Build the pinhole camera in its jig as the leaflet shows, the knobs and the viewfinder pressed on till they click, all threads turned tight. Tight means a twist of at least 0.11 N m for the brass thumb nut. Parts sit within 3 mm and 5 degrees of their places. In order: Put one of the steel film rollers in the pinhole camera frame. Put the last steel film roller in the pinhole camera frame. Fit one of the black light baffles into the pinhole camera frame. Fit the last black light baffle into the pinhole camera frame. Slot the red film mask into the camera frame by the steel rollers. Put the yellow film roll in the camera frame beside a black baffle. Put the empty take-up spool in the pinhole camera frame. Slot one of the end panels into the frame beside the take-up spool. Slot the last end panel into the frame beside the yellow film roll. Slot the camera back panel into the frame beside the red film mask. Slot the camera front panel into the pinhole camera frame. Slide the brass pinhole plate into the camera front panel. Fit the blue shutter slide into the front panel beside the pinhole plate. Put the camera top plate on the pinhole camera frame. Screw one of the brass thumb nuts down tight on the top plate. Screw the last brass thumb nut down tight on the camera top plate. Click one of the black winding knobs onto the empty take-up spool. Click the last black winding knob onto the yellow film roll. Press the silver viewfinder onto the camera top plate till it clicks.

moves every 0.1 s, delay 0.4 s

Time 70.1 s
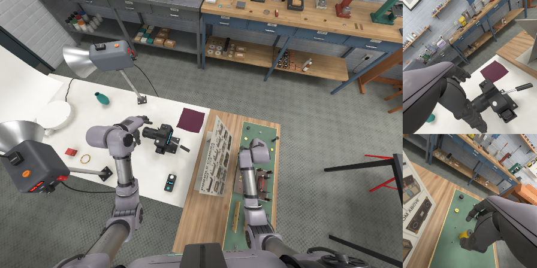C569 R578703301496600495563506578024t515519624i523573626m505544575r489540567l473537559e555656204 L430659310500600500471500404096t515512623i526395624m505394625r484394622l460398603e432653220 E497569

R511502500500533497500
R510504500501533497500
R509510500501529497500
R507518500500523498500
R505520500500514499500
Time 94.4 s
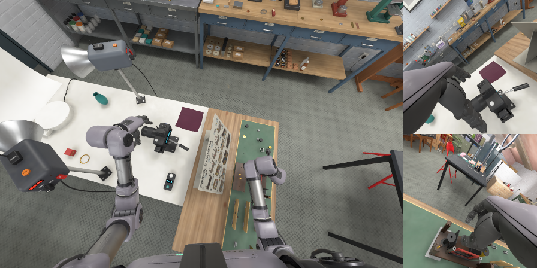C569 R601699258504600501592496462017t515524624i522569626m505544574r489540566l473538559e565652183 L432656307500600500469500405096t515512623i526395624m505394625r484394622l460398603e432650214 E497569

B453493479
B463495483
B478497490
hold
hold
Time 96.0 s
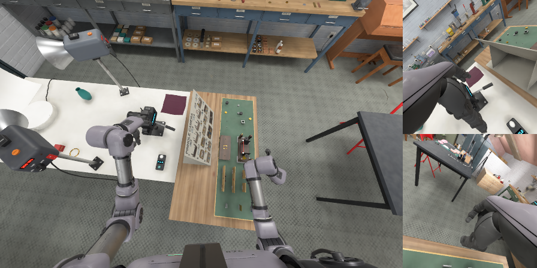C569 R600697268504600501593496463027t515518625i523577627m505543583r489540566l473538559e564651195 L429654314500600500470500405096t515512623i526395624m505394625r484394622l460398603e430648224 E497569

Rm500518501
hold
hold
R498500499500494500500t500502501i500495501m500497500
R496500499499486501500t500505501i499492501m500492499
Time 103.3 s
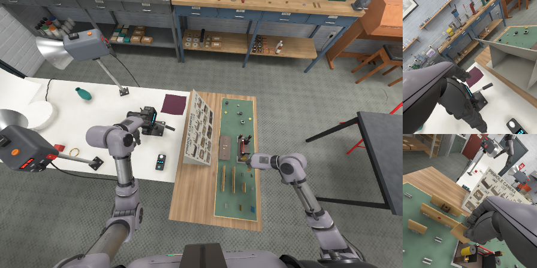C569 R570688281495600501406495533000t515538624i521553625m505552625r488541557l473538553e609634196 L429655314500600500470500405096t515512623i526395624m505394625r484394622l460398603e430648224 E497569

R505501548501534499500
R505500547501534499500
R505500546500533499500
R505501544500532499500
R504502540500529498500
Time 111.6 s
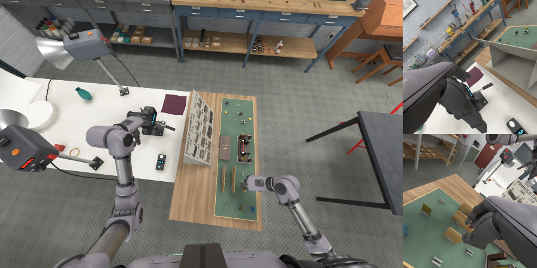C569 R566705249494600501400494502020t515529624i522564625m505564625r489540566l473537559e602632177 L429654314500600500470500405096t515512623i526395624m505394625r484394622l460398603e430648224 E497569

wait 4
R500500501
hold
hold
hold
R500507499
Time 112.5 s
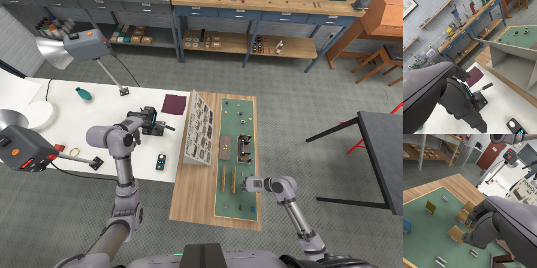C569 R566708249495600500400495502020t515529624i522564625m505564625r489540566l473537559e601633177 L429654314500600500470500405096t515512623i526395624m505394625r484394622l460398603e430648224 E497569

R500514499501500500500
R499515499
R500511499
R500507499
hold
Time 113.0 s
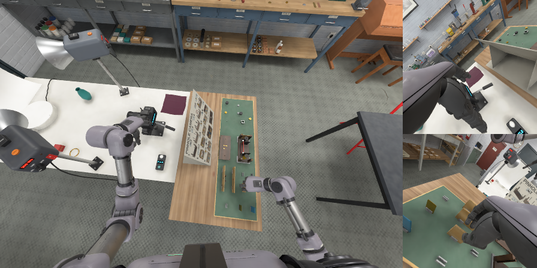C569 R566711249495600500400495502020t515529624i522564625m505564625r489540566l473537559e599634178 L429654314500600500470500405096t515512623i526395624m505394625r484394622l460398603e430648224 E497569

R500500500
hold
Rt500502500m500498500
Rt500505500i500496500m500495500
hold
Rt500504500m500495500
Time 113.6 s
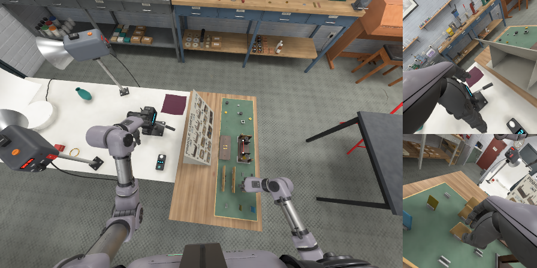C569 R566714249495600501400495502020t515529624i522564625m505564625r489540566l473537559e596636178 L429654314500600500470500405096t515512623i526395624m505394625r484394622l460398603e430648224 E497569

Rt500504500i500496500m500495500
Rt500504500i500496500m500495500
Rt500504500i500496500m500495500
Rt500504500i500496500m500495500
Rt500504500i500496500
Rt500499500i500496500m500500499
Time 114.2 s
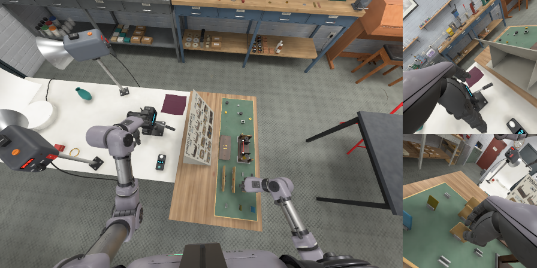C569 R566714249495600501400495502007t515535624i522559625m505556625r489540566l473537559e596636178 L429654314500600500470500405096t515512623i526395624m505394625r484394622l460398603e430648224 E497569

Rt500502499i500498500m500498499
Rt501507498i500498499m500496498r500500499
Rt501512496i500497498m500494498r500500497l500500498
Rt502514496i500496498m500494497
R500498500i500495498r500500497l500500497
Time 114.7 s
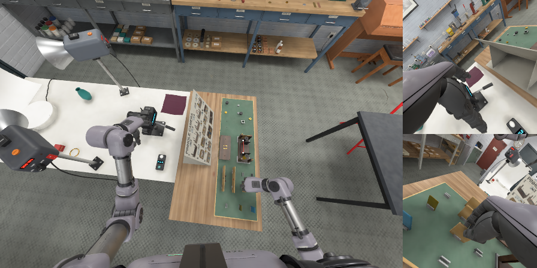C569 R566714249495600501400495502002t515537625i521554626m505553626r489540566l473537559e596636178 L429654314500600500470500405096t515512623i526395624m505394625r484394622l460398603e430648224 E497569

R500489500t501512496m500493497r500500497
R500479500l500500498
R501467500r500500497l500500498
R501458502500502500500
R502454507500508500500r500501497l500501498
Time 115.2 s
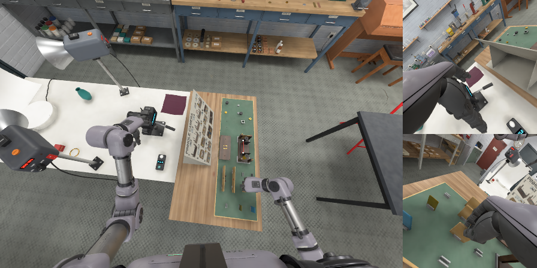C569 R566713249495600501400495502000t515539624i521555625m505552626r489540563l473537557e598635177 L429654314500600500470500405096t515512623i526395624m505394625r484394622l460398603e430648224 E497569

R502457514500515501500
R502472521500523501500
R503489527500530501500r500501498l500501498
R502498530500533501500
R503500531500533500500
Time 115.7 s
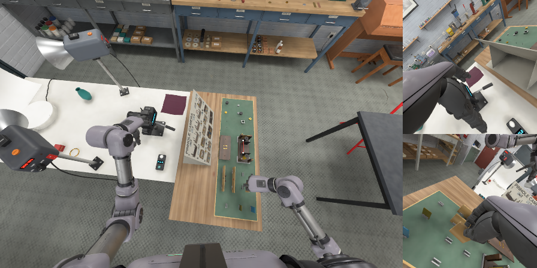C569 R567693251496600501401495510000t515539624i521555625m505552626r488541558l473538554e617619178 L429654314500600500470500405096t515512623i526395624m505394625r484394622l460398603e430648224 E497569

R504500532500533499500
R504501531501533499500r500501500l500501499
R504501531501534499500
R504501530500533499500
R504501531500533499500
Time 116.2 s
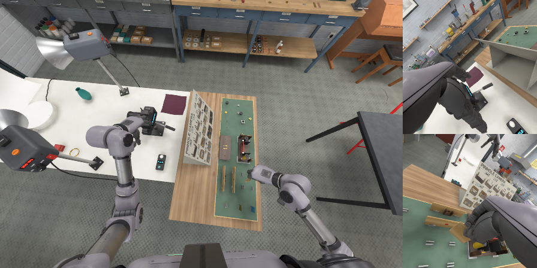C569 R568688266496600503420495560000t515539624i521555625m505552626r488542556l473539552e609625175 L429654314500600500470500405096t515512623i526395624m505394625r484394622l460398603e430648224 E497569

R504501530500533499500
R502502527500529499500
R502505523500524499500
R502509515500517499500
R501511509500511499500
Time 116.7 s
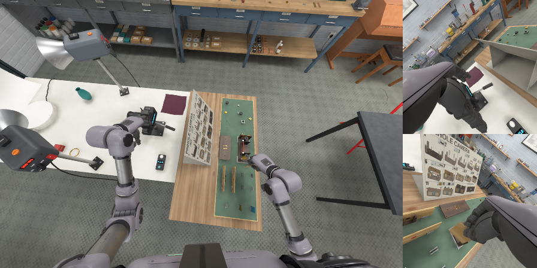C569 R571688282498600504469495595000t515539624i521555625m505552626r488543556l472540551e581642178 L429654314500600500470500404096t515512623i526395624m505394625r484394622l460398603e430648224 E497569

R500508504
hold
R500501500
hold
hold
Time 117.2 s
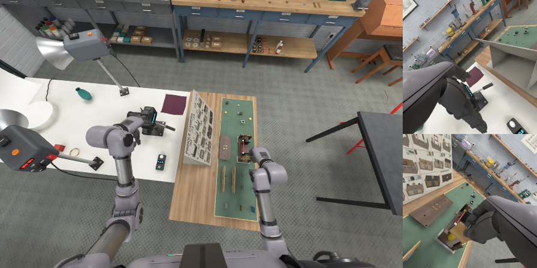C569 R572692291500600504502496600000t515539624i521555625m505552626r488543556l472540551e566648184 L429654314500600500470500405096t515512623i526395624m505394625r484394622l460398603e430648224 E497569

hold
R500501500501499499500
R500501500501496497500
R500502500501495497500
R500502501
R500502500
R499502500
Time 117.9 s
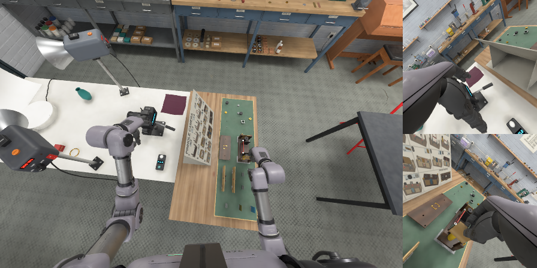C569 R572692291501600505501495600000t515539624i521555625m505552626r488543556l472540551e566648184 L429654314500600500470500405096t515512623i526395624m505394625r484394622l460398603e430648224 E497569

R500503500
R500504500
R500505500
R500506500
R500505500
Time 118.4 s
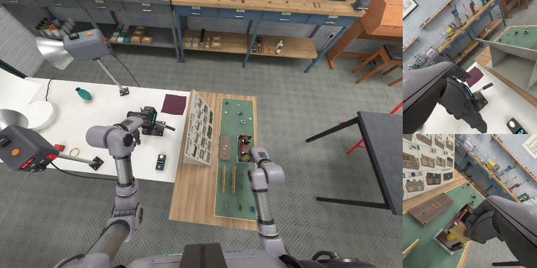C569 R572693291503600506497494600000t515539624i521555625m505552626r488543556l472540551e565648184 L429654314500600500470500405096t515512623i526395624m505394625r484394622l460398603e430648224 E497569

R500505500
R500506500
R500506500
R500505500
R500505500
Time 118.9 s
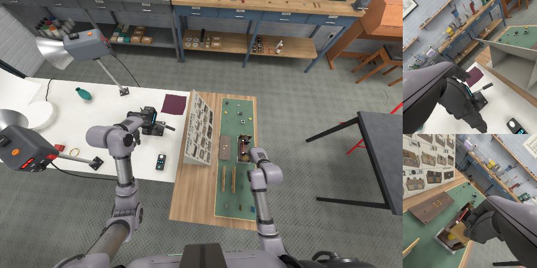C569 R572696292503600506497494600000t515539624i521555625m505552626r488543556l472540551e565648184 L429654314500600500470500405096t515512623i526395624m505394625r484394622l460398603e430648224 E497569

R500506500
R500506500
R500505500
R500505500
R500506500
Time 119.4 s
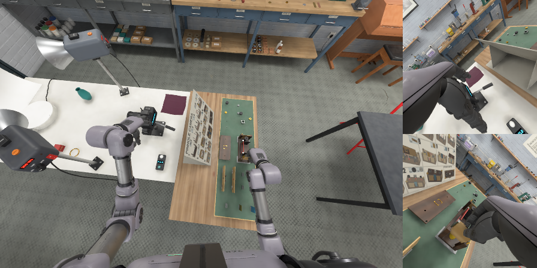C569 R572699291503600506497494600000t515539624i521555625m505552626r488543556l472540551e565648184 L429654314500600500470500405096t515512623i526395624m505394625r484394622l460398603e430648224 E497569

R500506500
R500505500
R500505500
R500506500
R500506500
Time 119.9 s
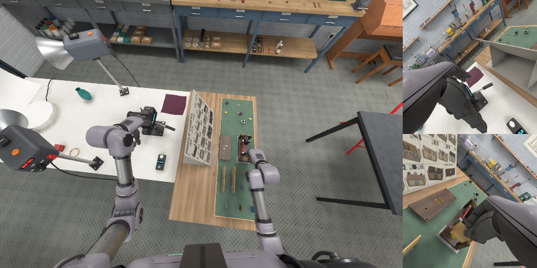C569 R572702291503600506497494600000t515539624i521555625m505552626r488543556l472540551e565648185 L429654314500600500470500405096t515512623i526395624m505394625r484394622l460398603e430648224 E497569

R500505500
R500505500
R500505500
R500506500
R500504500
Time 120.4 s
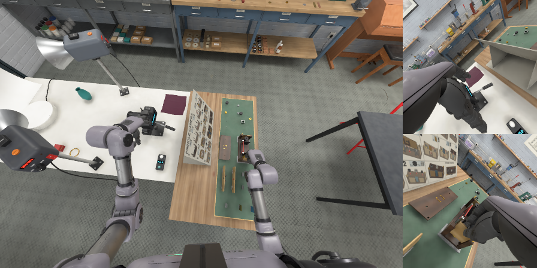C569 R572705291503600506497494600000t515539624i521555625m505552626r488543556l472540551e564648185 L429654314500600500470500405096t515512623i526395624m505394625r484394622l460398603e430648224 E497569

R500502500
hold
hold
hold
Rt500506498i500497499m500497498
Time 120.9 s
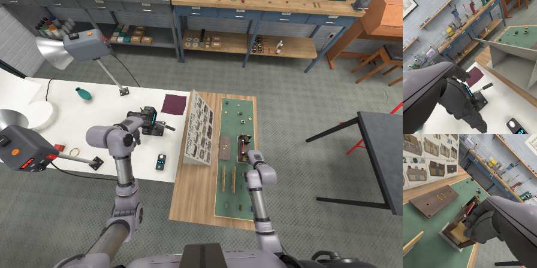C569 R572708291503600506497494600000t515539624i521555625m505552626r488543556l472540551e564648185 L429654314500600500470500405096t515512623i526395624m505394625r484394622l460398603e430648224 E497569

Rt500501500i500499500m500499500
Rt500499500i500501500m500501500
Ri500501500
Rt500499500i500501500m500501500
Ri500502500m500501500
Rt500495500i500505500m500505500
Rt500492499i501508500m500510499r500498504l500499504
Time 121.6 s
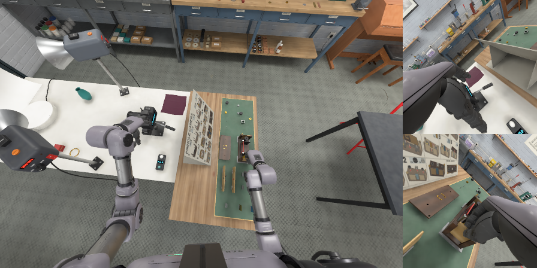C569 R572708291503600506497494600002t515537625i521555625m505553626r488543556l472540551e564648185 L429654314500600500470500405096t515512623i526395624m505394625r484394622l460398603e430648224 E497569

Rt500493499r500499505
Rt500496500i500504500r500499505l500499504
Ri500501500r500499506l500499505
hold
R499495500500499500500r500499504l500499504
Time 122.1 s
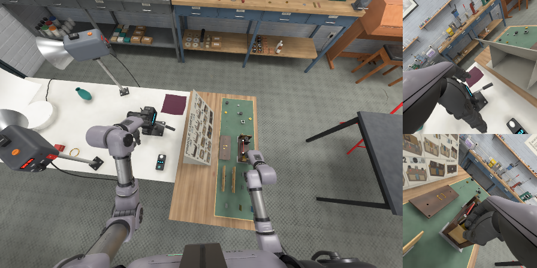C569 R572708291503600506497494600014t515532624i522562625m505560626r488542558l472539553e564648185 L429654314500600500470500405096t515512623i526395624m505394625r484394622l460398603e430648224 E497569

R499485499500498500500
R497480495500492500500
R493481488499483500500
R489486482499476500500
R487494480499472501500
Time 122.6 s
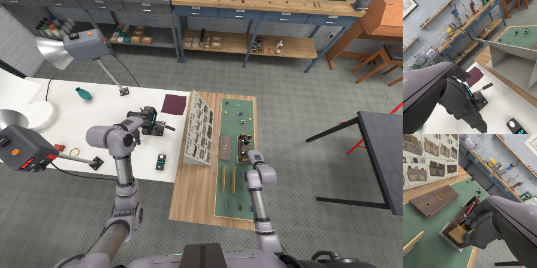C569 R572706291503600506496494600020t515529625i522564625m505564625r489540565l473538559e564648185 L429654314500600500470500405096t515512623i526395624m505394625r484394622l460398603e430648224 E497569

R486499479499469501500
R486499478499468501500
R485500477499468502500
R485500478499468502500
R485501478499468501500
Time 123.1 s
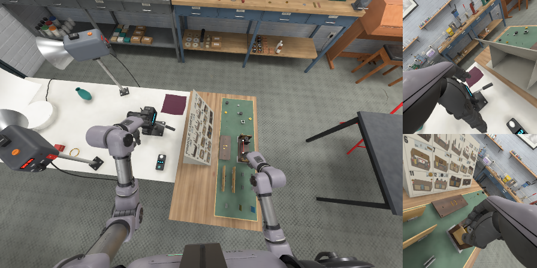C569 R567699284501600506459495591020t515529625i522564625m505564625r489540566l473538559e576644179 L429654314500600500470500405096t515512623i526395624m505394625r484394622l460398603e430648224 E497569

R485500479499468501500
R485501479499468502500
R486501479498468502500
R487507481498472501500
R489515485499478500500
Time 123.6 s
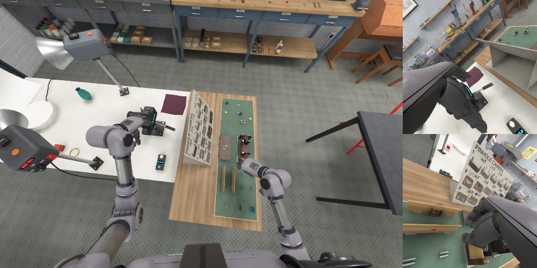C569 R558699272498600504416496553020t515529625i522564625m505564625r489540566l473538560e585642180 L429654314500600500470500405096t515512623i526395624m505394625r484394622l460398603e430648224 E497569

R492520490499485501500
R497519495499492501500
R499513499
hold
R500501499
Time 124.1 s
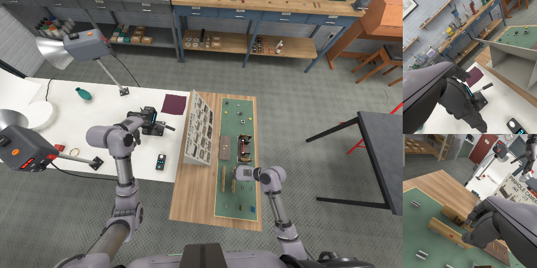C569 R552703262495600501400495507020t515529625i522564625m505564625r489540566l473538560e579645184 L429654314500600500470500405096t515512623i526395624m505394625r484394622l460398603e430648224 E497569

hold
hold
R500507500
R501514499500500499500
R500516499
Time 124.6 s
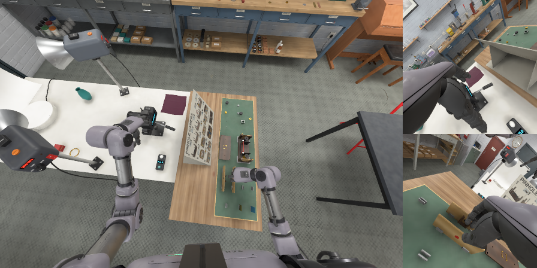C569 R551708261494600500400494502020t515529625i522564625m505564625r489540566l473538560e578646185 L429654314500600500470500405096t515512623i526395624m505394625r484394622l460398603e430648224 E497569

R500512499
R500507500
hold
hold
hold
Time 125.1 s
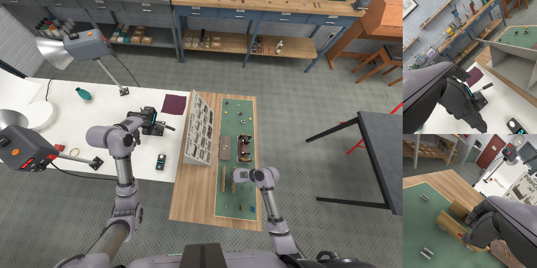C569 R551713261495600500400495502020t515529625i522564625m505564625r489540566l473538560e576646186 L429654314500600500470500405096t515512623i526395624m505394625r484394622l460398603e430648224 E497569

Rt500504500i500497500m500496500
Rt500506500i500495500m500495500
Rm500495500
Rt500506500i500495500m500495500
Rt500505500i500495500m500495500
Rt500505500i500495500m500495500
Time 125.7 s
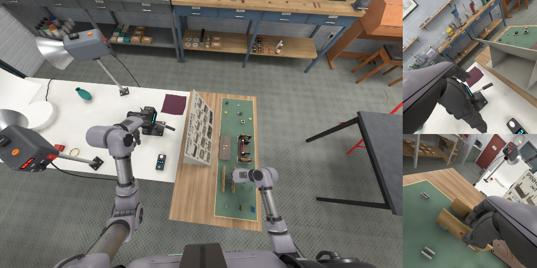C569 R551714261495600500400495502017t515531625i522563625m505562625r489540566l473538560e575647186 L429654314500600500470500405096t515512623i526395624m505394625r484394622l460398603e430648224 E497569

Rt500505500i499494500m500495500
Rt500502500i500497500m500499500
Rt501506498i500497499m500498499r500500499l500500499
Rt501511495i500496497m500497497r500500497l500500497
Rt502513495i500495497m500495497
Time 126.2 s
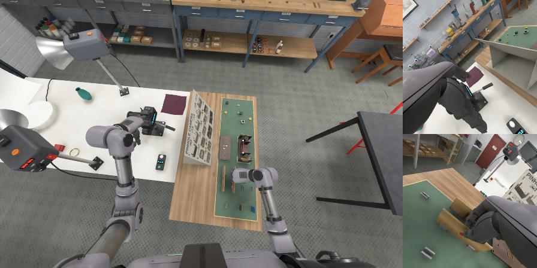C569 R551714261495600500400495502002t515538625i521556626m505555626r489540566l473538560e575647186 L429654314500600500470500405096t515512623i526395624m505394625r484394622l460398603e430648224 E497569

Rr500500497
R500495500i499493498m500494498r500500497l500500498
R500486500l500500498
R501476500r500500497l500500498
R501467500r500501497l500500498
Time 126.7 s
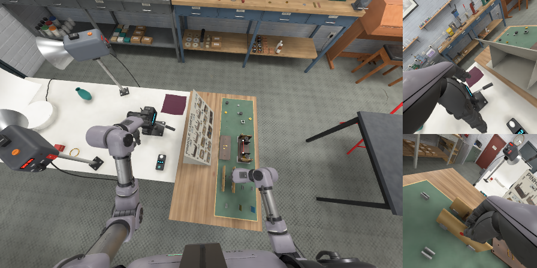C569 R551714261495600500400495502000t515540624i521555625m505554625r489540563l473538557e575647186 L429654314500600500470500405096t515512623i526395624m505394625r484394622l460398603e430648224 E497569

R501460502
R502456507t501512496r500501497l500501498
R505461518
R510476534
R513489545r500501499l500501499
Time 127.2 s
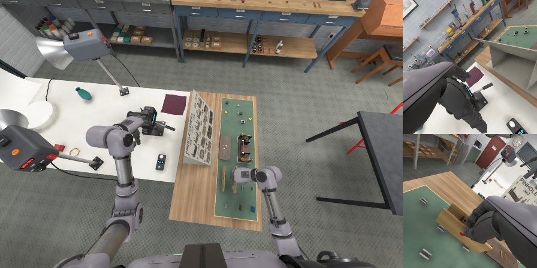C569 R552702261495600500400495502000t515540624i521555626m505553625r488541559l473538554e581645184 L429654314500600500470500405096t515512623i526395624m505394625r484394622l460398603e430648224 E497569

R514496548
R515499548
R514500550r500501500l500501499
R514500549
R513500547500500499500
